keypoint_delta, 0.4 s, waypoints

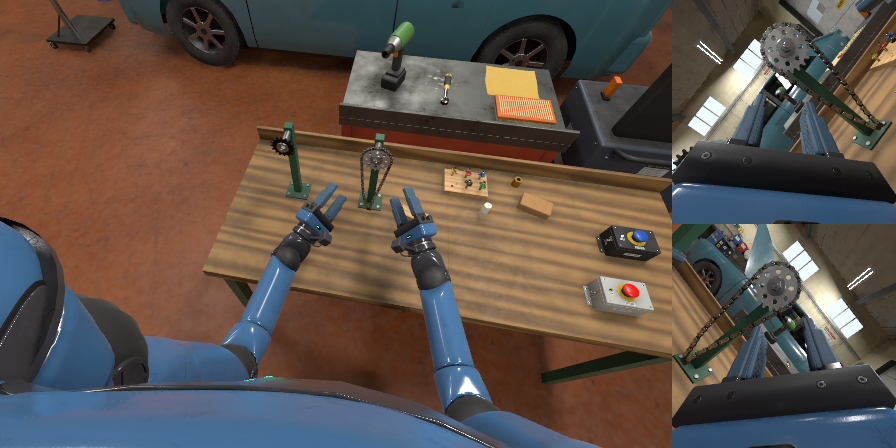R 172 670 504, -27 -22 94, 46 -88 -7, 46. L 1 694 536, 58 -23 78, 46 88 -9, 43. Base. Camera 917, 0 85 53, 100 0 0

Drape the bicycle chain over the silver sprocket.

R517492453498505501504493499 L467492462505509500496493502 B500500500
